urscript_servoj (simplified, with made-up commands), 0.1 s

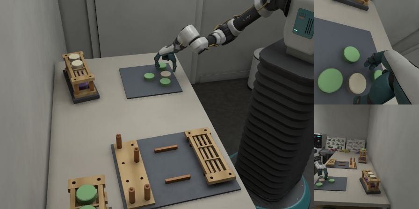R joints -2 42 113 7 -98 75, 384 -485 63, 0 0 -100, 39 -92 0, 71, tips 15 3 124, 24 89 126, 6 90 125, -10 40 66, -21 39 60. Torso joints 401. Base. Camera 1355 523 912, -53 -59 -61, -75 67 1
servoj([-0.0284, 0.7359, 1.9780, 0.1172, -1.7080, 1.3150])
rq_move(66)
set_thumb([0.015, 0.003, 0.124])
set_index([0.024, 0.089, 0.126])
set_middle([0.006, 0.090, 0.125])
set_ring([-0.010, 0.040, 0.066])
set_little([-0.021, 0.039, 0.060])
set_torso([0.401])
set_base([0.000, 0.000, 0.0000])

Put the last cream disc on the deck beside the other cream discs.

servoj([-0.0376, 0.7071, 1.9508, 0.0873, -1.6751, 1.3058])
rq_move(91)
set_thumb([0.015, 0.008, 0.124])
set_index([0.024, 0.086, 0.126])
set_middle([0.007, 0.085, 0.125])
set_base([0.000, 0.000, 0.0001])
